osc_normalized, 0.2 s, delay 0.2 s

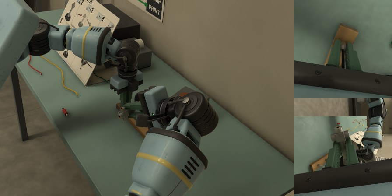R 549 -29 259, -42 78 -46, -22 41 89, 12. L 640 289 38, 0 1 -100, 92 39 0, 12. Base. Camera 326 -667 779, 31 75 -58, 94 -33 8

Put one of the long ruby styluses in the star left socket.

[0.000, 0.000, 0.000, 0.000, 0.000, 0.000, 1.00, 0.001, 0.001, 0.179, 0.000, 0.001, 0.014, 0.84, 0.000, 0.000, 0.000]
